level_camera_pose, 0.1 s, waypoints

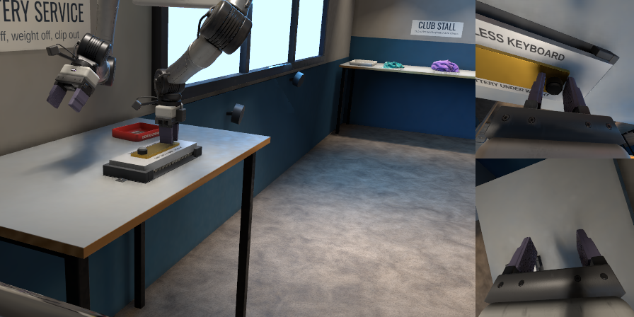R -443 250 1332, -32 76 -56, -87 0 49, 70. L -191 376 1519, 0 100 0, 26 0 96, 34. Base. Camera 442, 1 27 96, 100 -5 0
R389562583468576444413500549070 L452594630500600500526500596034 B500500500

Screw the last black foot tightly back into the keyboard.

L452594630500600500526500597037 B501500500
